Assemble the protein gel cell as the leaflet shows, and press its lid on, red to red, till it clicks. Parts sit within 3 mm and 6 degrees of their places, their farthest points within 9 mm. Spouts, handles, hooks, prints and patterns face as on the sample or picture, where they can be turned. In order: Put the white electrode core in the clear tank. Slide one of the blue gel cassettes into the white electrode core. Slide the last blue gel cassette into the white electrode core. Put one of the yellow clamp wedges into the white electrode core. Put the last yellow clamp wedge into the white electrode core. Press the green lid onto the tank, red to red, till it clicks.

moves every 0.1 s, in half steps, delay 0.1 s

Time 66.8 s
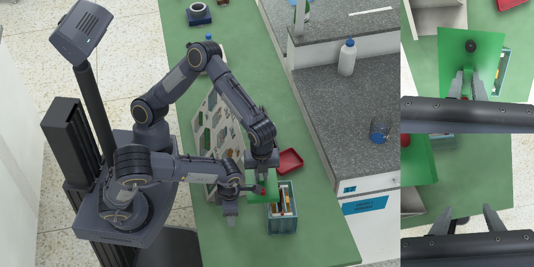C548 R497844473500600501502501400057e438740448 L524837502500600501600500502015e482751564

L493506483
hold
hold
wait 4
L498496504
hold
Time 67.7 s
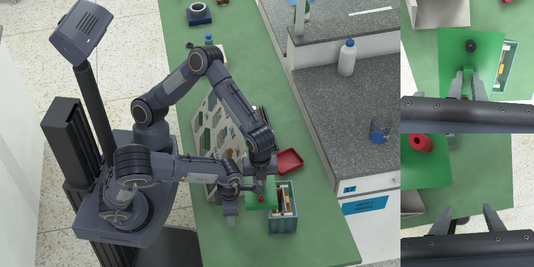C548 R497844473500600501502501400057e438740448 L523839499500600500600500502015e483752561

L499498503
hold
hold
L507498500
L519500499
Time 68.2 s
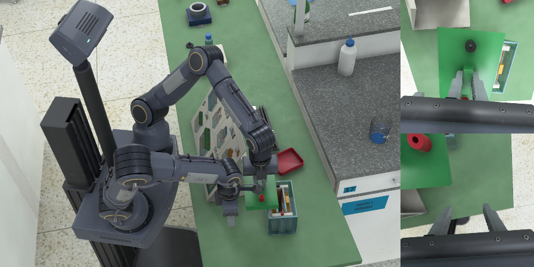C548 R497844473500600501502501400057e438740448 L523839499500600500600500502015e483752561

L538504495
L553508492
L559512493
L554514494
L538516495
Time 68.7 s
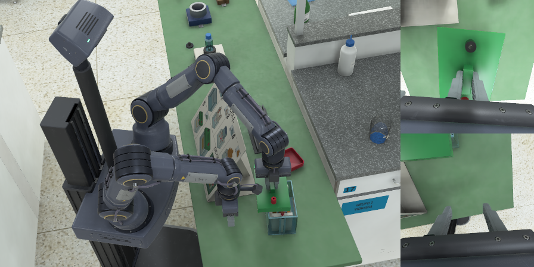C548 R497844473500600501502501400057e438740448 L534841497500600500600500502015e489759557

L523518498
L507522500
L500526500
L498532501
L498534501
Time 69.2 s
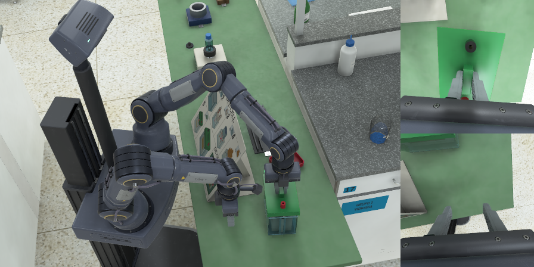C548 R497844473500600501502501400057e438740448 L540847496500600500600500502015e492764554

L497534502
L497534502
L498532501
L498536501
L498542501
